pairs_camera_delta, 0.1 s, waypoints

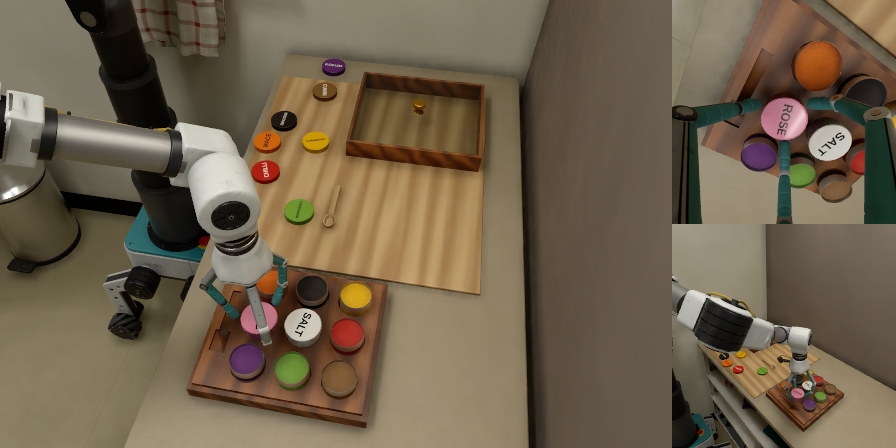R -126 151 918, 4 64 77, 98 11 -14, 65, tips 0 -39 198, 34 20 199, -33 20 199. Base. Camera 870, -1 -63 -78

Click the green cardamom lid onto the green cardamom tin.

position x=+4 y=-27 z=-7 rotation rx=+0.0 ry=+0.2 rz=+0.3 grip=+4 thumb thumb_x=+0 thumb_y=-3 thumb_z=+1 index index_x=+2 index_y=+1 index_z=+1 middle middle_x=-2 middle_y=+0 middle_z=+1 | base forward=+0 left=+0 turn_left=+0.0
